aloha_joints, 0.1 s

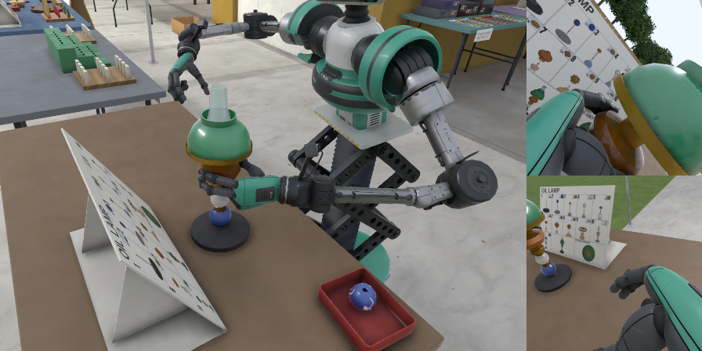R joints 67 76 -58 111 119 -49 12, 478 -169 201, -27 64 -72, 92 40 0, 75, tips 15 1 125, 24 92 126, 6 91 125, -10 40 66, -22 39 60. L joints -9 51 5 117 125 -12 15, 520 228 183, 39 -92 -1, -92 -39 0, 82, tips 16 1 125, 25 -95 126, 6 -96 125, -10 -41 57, -22 -41 51. Torso joints 202. Base. Camera 726 886 618, -35 -76 -55, -92 39 5
[-0.150, 0.883, 0.081, 2.050, 2.177, -0.218, 0.255, 0.85, 0.016, 0.001, 0.125, 0.025, -0.095, 0.126, 0.006, -0.096, 0.125, -0.010, -0.041, 0.057, -0.022, -0.041, 0.051, 1.177, 1.325, -1.016, 1.941, 2.083, -0.850, 0.204, 0.78, 0.015, 0.001, 0.125, 0.024, 0.092, 0.126, 0.006, 0.091, 0.125, -0.010, 0.040, 0.066, -0.022, 0.039, 0.060, 0.202, 0.000, 0.000, 0.000]

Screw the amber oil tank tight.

[0.122, 0.837, 0.015, 1.759, 2.304, -0.746, 0.134, 0.70, 0.012, -0.013, 0.125, 0.023, -0.085, 0.126, 0.006, -0.088, 0.125, -0.010, -0.043, 0.056, -0.021, -0.041, 0.051, 1.178, 1.323, -1.016, 1.939, 2.083, -0.851, 0.204, 0.79, 0.015, 0.002, 0.125, 0.024, 0.092, 0.126, 0.006, 0.091, 0.125, -0.010, 0.040, 0.066, -0.022, 0.039, 0.060, 0.202, 0.000, 0.000, 0.000]
